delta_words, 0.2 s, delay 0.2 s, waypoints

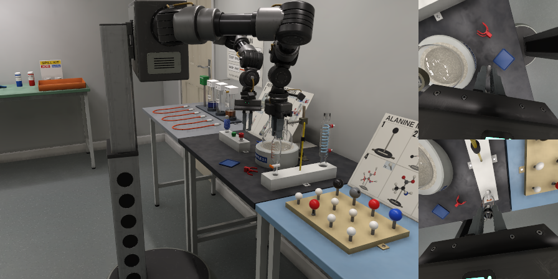R 240 395 1326, 0 100 1, 39 0 -92, 20. L 156 440 1567, -5 97 -22, -98 0 20, 11. Base. Camera 601, 0 30 95, 100 1 0

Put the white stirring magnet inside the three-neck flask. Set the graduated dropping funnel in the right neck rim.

R down 1 cw 1 close 6 L right 78 up 76 away 6 tipnear 1 ccw 24 close 3 B500500500
